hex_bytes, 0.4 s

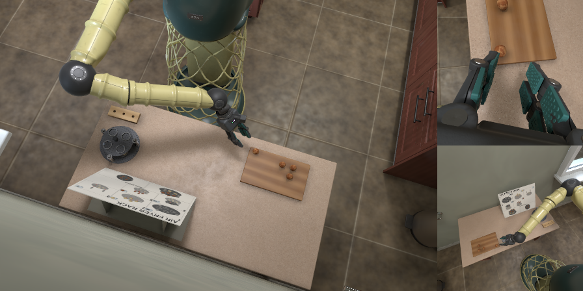R 141 1324 480, 48 79 -38, -64 2 -77, 42. Camera 1442, 3 95 32, 100 -3 0

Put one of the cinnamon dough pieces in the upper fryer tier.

9F56DBB326DB8A69299F3
